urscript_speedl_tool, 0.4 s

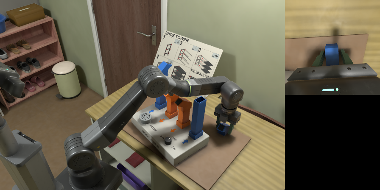R 360 921 867, 0 100 0, 74 0 -68, 54. Base. Camera 956, -3 62 78, 100 5 0

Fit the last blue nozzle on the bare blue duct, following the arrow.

speedl(in_tool([0.002, 0.000, 0.001, 0.00, 0.00, 0.00]), a=5)
rq_move(242)
set_base([0.000, 0.000, 0.000])
